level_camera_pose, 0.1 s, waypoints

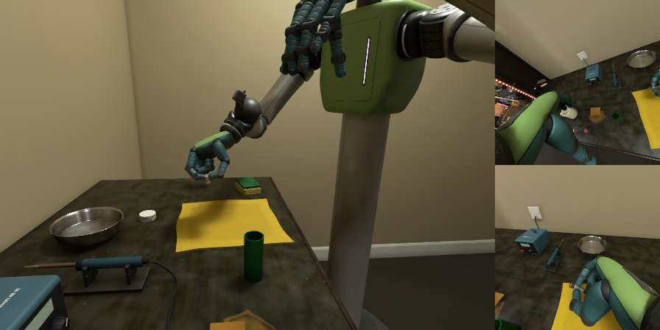R -93 199 577, 5 79 -61, -100 6 -1, 0, tips 18 35 106, 19 54 108, 7 45 63, -10 43 56, -22 42 51. L 103 -37 423, 0 100 0, 80 0 59, 96, tips 15 12 123, 21 -106 124, 4 -106 125, -13 -107 122, -28 -104 102. Camera 334, 0 26 96, 100 -1 0
R477550394505579439400506499000t500500500i500500500m500500500r500500500l500500500 L526491356500600500580500559096t500500500i500500500m500500500r500500500l500500500

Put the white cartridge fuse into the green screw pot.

R488550377511558420401503488000t501503498i501495498l501499501
